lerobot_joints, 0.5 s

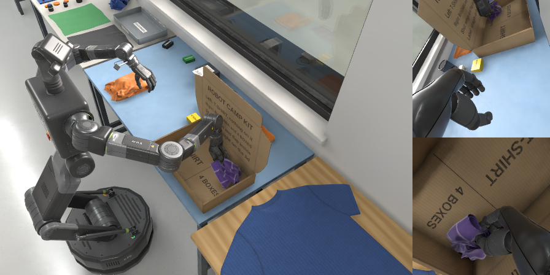R joints 74 46 -82 70 65 -86 -67, 527 -433 83, 6 -80 -60, 0 60 -80, 0, tips 17 48 121, 26 57 126, 3 53 124, -13 49 121, -28 51 110. L joints 60 53 -56 111 81 -67 -10, 444 162 172, 0 0 -100, -50 86 0, 43, tips 14 -18 125, 21 -76 125, 4 -76 125, -13 -77 122, -27 -79 109. Torso joints 321. Base. Camera -136 -1234 1385, 39 55 -74, 82 -57 1
{"right_j1.pos": 74.0, "right_j2.pos": 45.7, "right_j3.pos": -82.0, "right_j4.pos": 69.9, "right_j5.pos": 64.7, "right_j6.pos": -86.2, "right_j7.pos": -66.7, "right_grip.pos": 0, "right_thumb_x.pos": 17.2, "right_thumb_y.pos": 47.5, "right_thumb_z.pos": 121.3, "right_index_x.pos": 26.3, "right_index_y.pos": 57.3, "right_index_z.pos": 126.3, "right_middle_x.pos": 2.9, "right_middle_y.pos": 53.2, "right_middle_z.pos": 124.3, "right_ring_x.pos": -13.0, "right_ring_y.pos": 49.0, "right_ring_z.pos": 121.3, "right_little_x.pos": -27.7, "right_little_y.pos": 51.1, "right_little_z.pos": 109.6, "left_j1.pos": 60.1, "left_j2.pos": 53.3, "left_j3.pos": -56.4, "left_j4.pos": 111.2, "left_j5.pos": 81.2, "left_j6.pos": -66.9, "left_j7.pos": -9.6, "left_grip.pos": 45, "left_thumb_x.pos": 14.4, "left_thumb_y.pos": -18.0, "left_thumb_z.pos": 124.5, "left_index_x.pos": 21.0, "left_index_y.pos": -76.2, "left_index_z.pos": 125.3, "left_middle_x.pos": 3.7, "left_middle_y.pos": -76.3, "left_middle_z.pos": 125.3, "left_ring_x.pos": -12.6, "left_ring_y.pos": -76.7, "left_ring_z.pos": 121.6, "left_little_x.pos": -27.3, "left_little_y.pos": -78.6, "left_little_z.pos": 109.2, "t1.pos": 321.2, "forward.pos": 0.0, "left.pos": 0.0, "turn_left.pos": 0.0}

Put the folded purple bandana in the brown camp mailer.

{"right_j1.pos": 72.3, "right_j2.pos": 35.9, "right_j3.pos": -87.0, "right_j4.pos": 61.9, "right_j5.pos": 58.9, "right_j6.pos": -90.5, "right_j7.pos": -63.9, "right_grip.pos": 0, "right_thumb_x.pos": 19.2, "right_thumb_y.pos": 70.6, "right_thumb_z.pos": 108.2, "right_index_x.pos": 19.9, "right_index_y.pos": 37.6, "right_index_z.pos": 117.9, "right_middle_x.pos": 4.1, "right_middle_y.pos": 46.0, "right_middle_z.pos": 120.6, "right_ring_x.pos": -13.0, "right_ring_y.pos": 49.0, "right_ring_z.pos": 121.3, "right_little_x.pos": -27.7, "right_little_y.pos": 51.0, "right_little_z.pos": 109.6, "left_j1.pos": 60.1, "left_j2.pos": 53.3, "left_j3.pos": -56.3, "left_j4.pos": 111.3, "left_j5.pos": 81.2, "left_j6.pos": -66.9, "left_j7.pos": -9.5, "left_grip.pos": 45, "left_thumb_x.pos": 14.5, "left_thumb_y.pos": -17.8, "left_thumb_z.pos": 124.5, "left_index_x.pos": 21.0, "left_index_y.pos": -76.3, "left_index_z.pos": 125.3, "left_middle_x.pos": 3.8, "left_middle_y.pos": -76.8, "left_middle_z.pos": 125.3, "left_ring_x.pos": -12.6, "left_ring_y.pos": -76.9, "left_ring_z.pos": 121.6, "left_little_x.pos": -27.4, "left_little_y.pos": -78.8, "left_little_z.pos": 109.2, "t1.pos": 321.1, "forward.pos": 0.2, "left.pos": 0.0, "turn_left.pos": 0.0}
